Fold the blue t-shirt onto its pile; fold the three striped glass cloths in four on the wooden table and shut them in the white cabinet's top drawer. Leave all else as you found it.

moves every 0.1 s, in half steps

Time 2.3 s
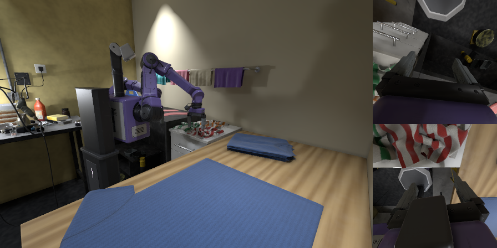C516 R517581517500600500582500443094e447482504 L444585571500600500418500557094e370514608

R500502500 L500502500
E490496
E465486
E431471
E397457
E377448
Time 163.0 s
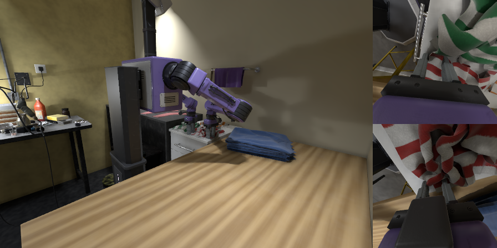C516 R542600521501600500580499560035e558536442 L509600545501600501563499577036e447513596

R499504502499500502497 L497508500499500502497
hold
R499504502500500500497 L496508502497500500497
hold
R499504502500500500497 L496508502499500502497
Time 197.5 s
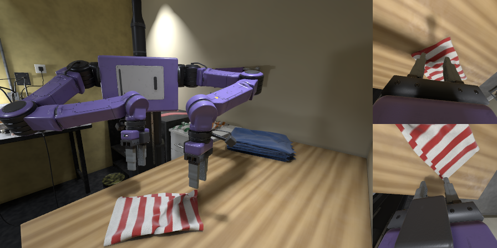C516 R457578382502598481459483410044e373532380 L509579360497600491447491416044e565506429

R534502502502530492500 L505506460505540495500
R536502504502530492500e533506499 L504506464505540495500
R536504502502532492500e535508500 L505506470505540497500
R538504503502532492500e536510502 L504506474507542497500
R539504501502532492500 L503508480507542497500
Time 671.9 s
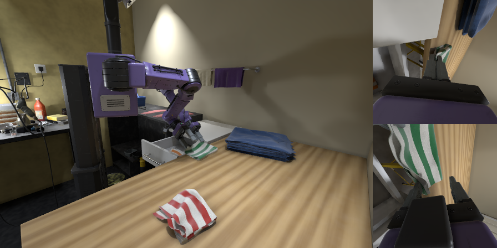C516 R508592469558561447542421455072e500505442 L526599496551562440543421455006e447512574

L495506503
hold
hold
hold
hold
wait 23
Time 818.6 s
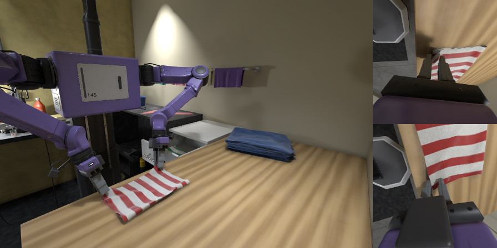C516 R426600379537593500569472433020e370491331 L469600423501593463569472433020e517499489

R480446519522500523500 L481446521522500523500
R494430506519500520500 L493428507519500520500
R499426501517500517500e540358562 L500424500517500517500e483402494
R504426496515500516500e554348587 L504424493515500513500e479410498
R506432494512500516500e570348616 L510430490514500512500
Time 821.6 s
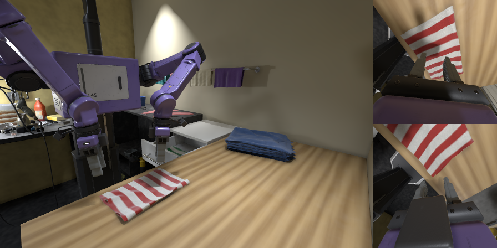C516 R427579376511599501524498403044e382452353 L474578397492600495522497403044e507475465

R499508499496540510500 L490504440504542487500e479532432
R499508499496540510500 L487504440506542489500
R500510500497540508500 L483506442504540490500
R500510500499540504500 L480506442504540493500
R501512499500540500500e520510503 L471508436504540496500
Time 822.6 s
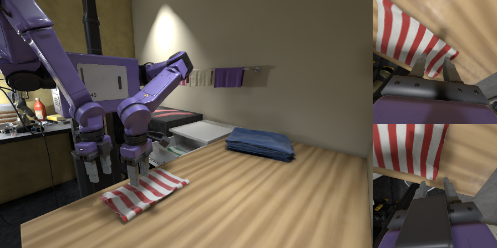C516 R429583374508600497464500407044e394451362 L462582367500600505463504407044e491489437

R507532499504542493500e523528489 L448534426503538503500
R504536499503542492500e522536482 L453540434503538503500
R503542497503540492500e520544472 L463544450501538501500
R501548499503538492500e513556456 L472550466501536501500
R500554500503528494500e511564451 L486556483500526500500
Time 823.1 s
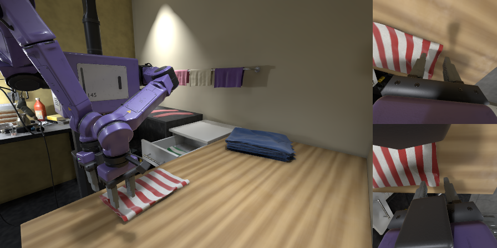C516 R431591373513599497439505421044e398457358 L453591355499600508439506421044e477503426

R497556503e513564459 L494556494500514500500
R497542503e513548476 L500542500
Re510526490 L500522503
hold
hold
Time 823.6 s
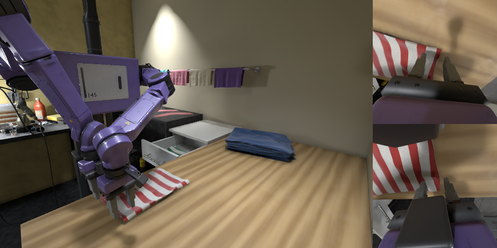C516 R431598373513599497436506424044e398466351 L453598354499600509436506424044e473509425

R496502504
hold
R497506503 L500502503
R497510503 L499506504
R497516503 L499514504
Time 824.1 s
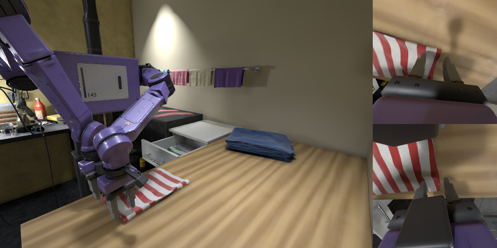C516 R431598373513599497436506423044e399467351 L453598354500600508436506424044e473509425

R497522503 L499520504
R496528501 L499526504
R496530501 L499528504
R497528503 L499528504
R497524503 L497522503
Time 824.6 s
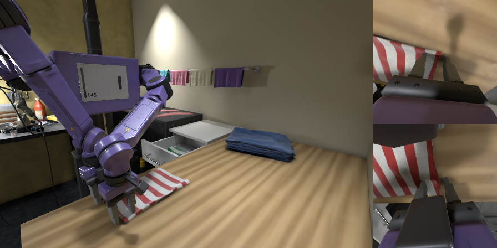C516 R431603373513599497436506423044e399472349 L453603354499600509436506424044e471513425

R496518504 L499516504
hold
hold
hold
hold
R497506503501502499497 L499504504501500499497
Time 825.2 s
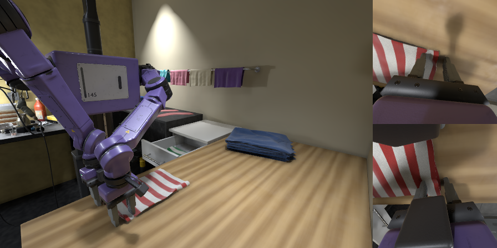C516 R431604373513599496436506423044e400474348 L453604354499600508436506424043e470514425

hold
R497506503501500499497 L499504504501500499497
R499506504500500500497 L500504506500500500497
hold
R500506506501500499497 L500504506500500500497
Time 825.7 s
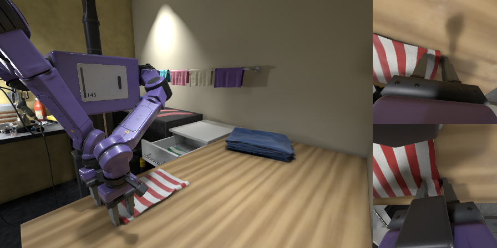C516 R430605373513599496436505424039e400474348 L453604354500600507436505424037e470514425

hold
R499504504501500499497 L500504506501500499497
hold
R500506503500500500497 L501504504501500501497
hold
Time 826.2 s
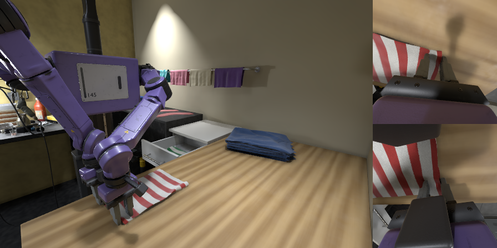C516 R431604373513599496436506424031e400474348 L453605354500600508436506424029e470514425

R499504501500500500497 L501504504500500500497
hold
R497504500500500500497 L500504503501500499497
hold
R497506500500500500497 L499504504500500500497
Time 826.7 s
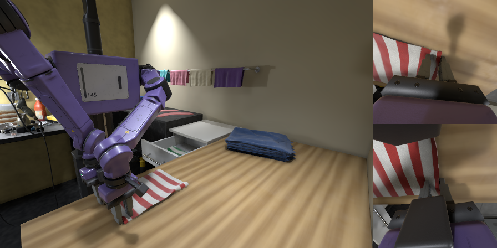C516 R431604374513599496436506424025e400474348 L453605354500600508436506424023e470514425

hold
R499506501500500500497 L499504504499500501497
hold
R497506500500500500497 L499504504500500500497
hold
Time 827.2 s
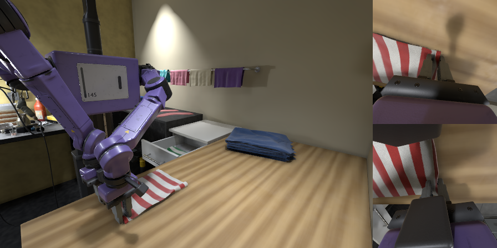C516 R431604374514599497436506424018e399474348 L453604354500600508436506424018e470514425

R497506500500500500497 L501504504500500500497
hold
R497506500499500501497 L501504504501500501497
hold
R497506500499500501497 L500504503500500500497
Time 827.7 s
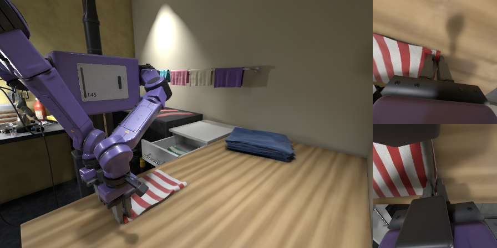C516 R431604373513599497436506424014e400474348 L453604354500600508436506424016e470514425

hold
R496506501500500500497 L501506504500500500497
hold
R496506501500500500497 L501506504500500500497
hold
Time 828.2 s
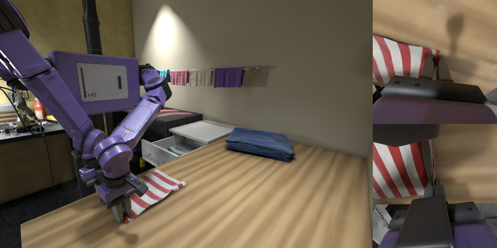C516 R431604373514599497436506424008e399474348 L453604354500600508436506424014e470514425

hold
hold
R499506501500500500497
R499506501500500500507
R499506501500500500497
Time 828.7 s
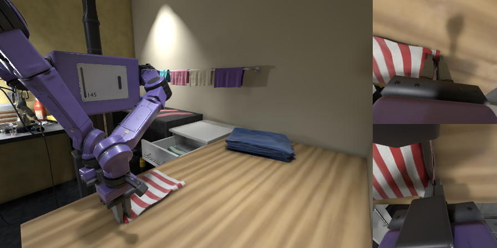C516 R431604373514599497436506424006e399474348 L453604354500600508436506424014e470514425

R497506503500500500497
hold
hold
hold
R497506503500500500507
hold
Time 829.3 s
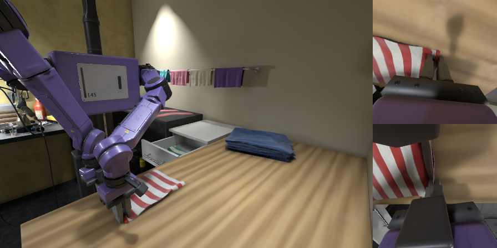C516 R431604373514599497436506424003e399474347 L453604354500600508436506424014e470514425

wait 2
R497506503501500501490 L501504504500500500493
L501504504500500500493
L501506504500500500495
L501508504500500500495
hold
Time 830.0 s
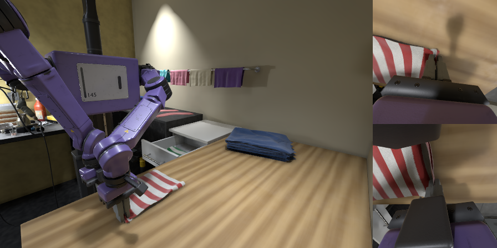C516 R431604373514599497435506424003e399474348 L453604354500600508436506424008e470513425

L501508504
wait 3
R499492504e512486519 L504492507
R501476507499500501500 L508476509
R507452513497500503500 L514452514499500501500
R512434521494500506500 L518434522496500504500
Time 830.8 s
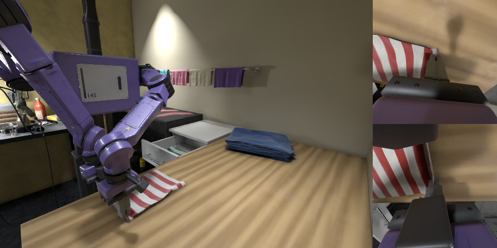C516 R431602374513599497435506424002e400470351 L453602354500600508436506424003e473510426

R519426531494500506500 L524422530494500506500
R526426539493500507500 L530422537493500507500e572448534
R533434543493500507500 L536428543494500506500e574454545
R537440547494500506500 L542434546494500506500
R542448552494500506500 L546442550494500506500
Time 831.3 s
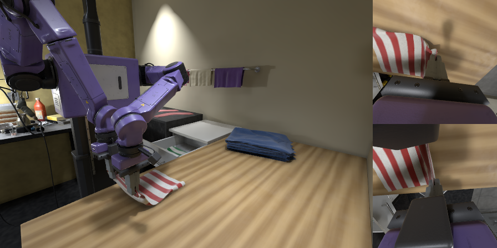C516 R438585381509599491435499424002e403454367 L460586362496600503436499424003e489497434

R546456556494500506500 L550452555494500506500
R548466562493500507500 L553464560494500506500
R553478566493500507500 L555474563494500506500
R554492567493500507500e542530526 L558488566493500507500e558498575
R557504567494500506500 L560500565493502507500e555510577
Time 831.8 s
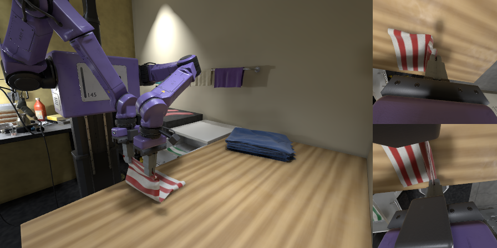C516 R449578393504599486435492424002e408453375 L471578374491600498436493424003e502490448

R557518565494500506500e553554526 L558518563493500507500e550522577
R554530562494500506500e556568515 L556530560494500506500e540526570
R548544559494500506500e558588502 L551544559494500506500
R543554553493500504500e555600494 L549552553493500504500
R539564546493502504500e551610492 L543562547491500506500
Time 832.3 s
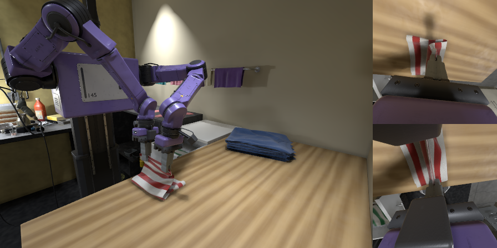C516 R461584406500598482436486424002e419466379 L483584386486599493436486425003e511494464

R535570539493502504500e545616495 L536568540491500506500
R526564530494502503500e533606491 L528562532
R517554520494500503500e521588490 L518552522494500503500
R507534510e510556490 L510532513
Re504536490
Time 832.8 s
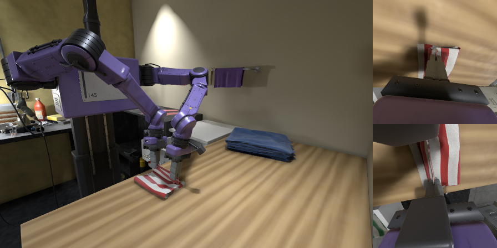C516 R466596412497597478436481426002e426485379 L489596392483598489436481425003e514502471

hold
hold
hold
R492492494501500499500e491506473 L494490494501500499500
R486478488503500497500e482500456 L487476487503500497500
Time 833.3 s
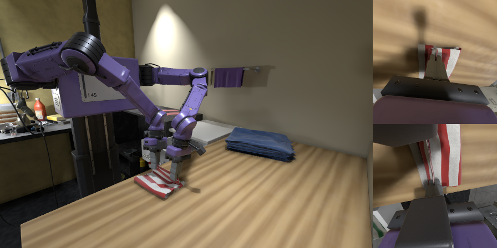C516 R466596412497597477436480426002e426486378 L489596392483598489436480425003e514502472

R476460476504500496500e470486437 L478460474504500496500
R468450467506500494500e462468434 L469448466506500494500
R461446460509500494500e453450437 L463444458509500492500
R458448457509500494500e449442444 L460444455509500492500
R456454454510500493500e442450440 L456450451510500490500
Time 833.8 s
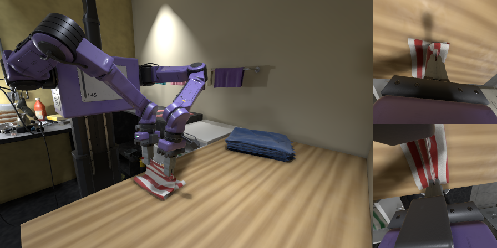C516 R460586405501598482436487425002e418477366 L483586385487599494436487425003e511495463

R454458450510500493500e433460434 L454456450509500492500
R450466445510502493500e428474428 L450464445509500492500
R447474443509500494500e425480431 L449472444509500492500
R446488444509500494500e426492435 L446484441509502492500
R447500445506500494500e430500439 L447498443507500493500
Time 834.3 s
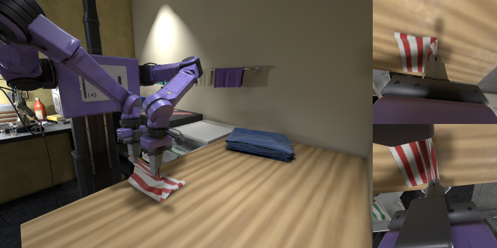C516 R451579393507599489435496424002e403469353 L473579374493600501435496424003e502491448

R456512454506500494500 L454510453506500494500
R467516465 L467516465503500494500
R481514480 L482514481
R490510493
L497502500
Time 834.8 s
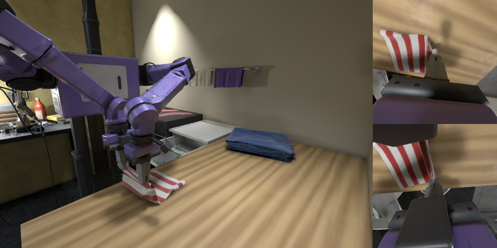C516 R444581386509599492435500424002e394470346 L466581366496600504435500424003e494493439

hold
hold
hold
hold
R504502507 L508502509499498501500
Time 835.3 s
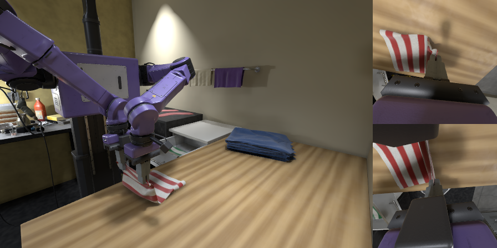C516 R444581386509599492435500424002e395470346 L466581366496600503435500424003e494493439

R514502514499496501500 L518502519499496501500
R526506525497492503500 L532506530497492503500
R535510533494490506500 L542510540494490503500
R537518542494492506500e559526535 L544518546493492504500
R537524547491496506500e564528544 L543524550491496506500
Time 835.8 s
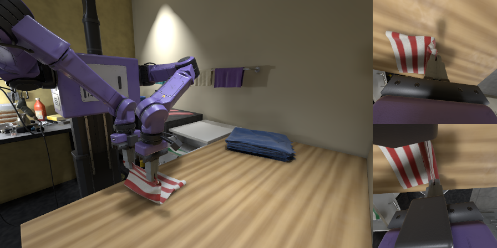C516 R450583390507599489439496421002e402472351 L473582372494600500439496421003e500492445

R536528552491500506500e564534546 L537528550493500507500
R533530551491500506500e563534551 L536530552493500507500
R533532551491500506500e559540549 L534532550493500507500
R534534550493500504500 L534534550491500506500
R534536550493500507500 L533536549491500506500e530532557
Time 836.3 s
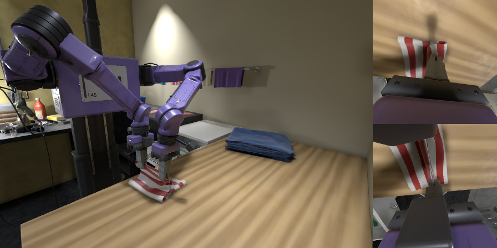C516 R457589400503599483439488421002e415478362 L481589382488599495439489421003e509495458

R533536549493500507500 L533538549491500506500
R532538547491500506500 L533538549490500507500
R530538546491500506500e536558546 L532538544490500507500
R526534539493500504500e526564530 L526534539
R519528531496500504500e517558517 L521528530494500503500
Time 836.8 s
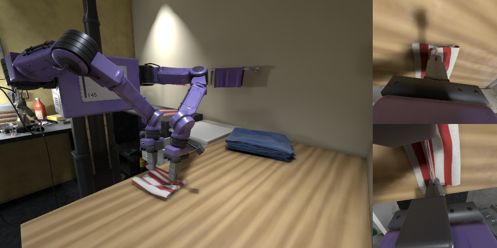C516 R465596410498597478440481422002e424488374 L488596392484598488440481422003e514501470

R511518517e510538510
Re503524500 L506508509
hold
hold
hold
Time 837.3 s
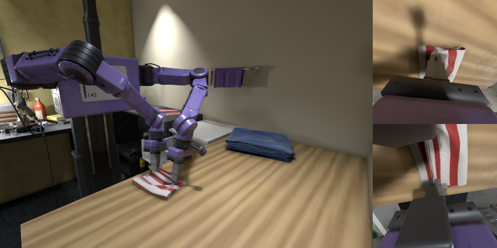C516 R466598412497597477440480422003e426492375 L490598394483598487440479423003e514502473

R503508506496500501500 L503508506497498503500
R505514511493500504500e508532514 L505514511494498506500
hold
L504508510496500501500
R499502504499500501500 L500502503
